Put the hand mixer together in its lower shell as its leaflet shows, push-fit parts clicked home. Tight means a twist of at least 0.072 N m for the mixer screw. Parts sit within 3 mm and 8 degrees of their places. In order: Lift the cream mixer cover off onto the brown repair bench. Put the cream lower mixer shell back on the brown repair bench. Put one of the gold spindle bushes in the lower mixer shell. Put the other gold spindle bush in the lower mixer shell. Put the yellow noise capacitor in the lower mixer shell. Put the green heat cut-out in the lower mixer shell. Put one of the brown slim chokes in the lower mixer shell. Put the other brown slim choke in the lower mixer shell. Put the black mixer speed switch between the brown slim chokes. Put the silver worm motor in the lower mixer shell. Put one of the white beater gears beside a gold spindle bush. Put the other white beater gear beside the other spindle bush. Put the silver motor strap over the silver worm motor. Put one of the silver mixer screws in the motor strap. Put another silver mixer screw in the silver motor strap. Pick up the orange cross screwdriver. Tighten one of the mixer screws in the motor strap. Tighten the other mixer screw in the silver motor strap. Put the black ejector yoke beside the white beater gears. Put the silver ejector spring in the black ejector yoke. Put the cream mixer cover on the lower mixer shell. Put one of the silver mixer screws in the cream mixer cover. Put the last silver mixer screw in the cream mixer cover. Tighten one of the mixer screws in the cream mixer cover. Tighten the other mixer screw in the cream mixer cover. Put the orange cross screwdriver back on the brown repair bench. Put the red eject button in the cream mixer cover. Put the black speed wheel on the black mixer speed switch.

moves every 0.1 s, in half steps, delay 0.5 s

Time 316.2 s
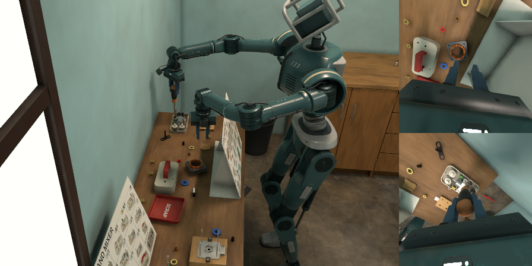C534 R473767732500600500429500570031e546708751 L510775638500600501599500510030e553706577

R497498499500384500500
R497500499501384497500
R497500497501384497500
R498500496499384498500
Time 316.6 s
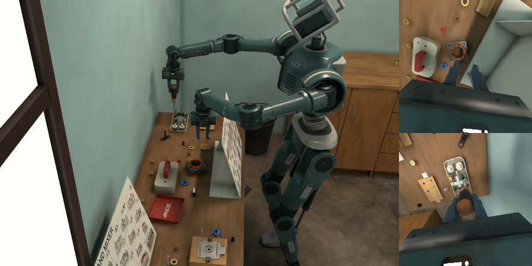C534 R473767732500600500400500499031e545707750 L510775638500600501599500510030e553706577

R501500497499384498500
R501500497501386497500
R501500497501386497500
R500498496498384496500
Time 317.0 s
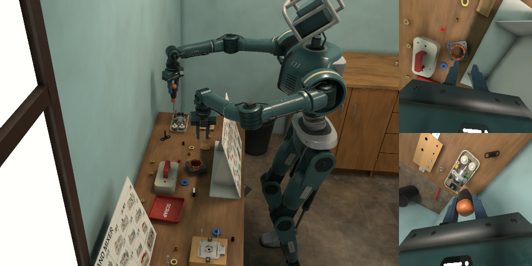C534 R472767732500600500437500422031e545707749 L510774638500600501599500510030e553706577

R501498497498384496500
R504500498499384498500
R504500498499384498500
R502500499499386498500
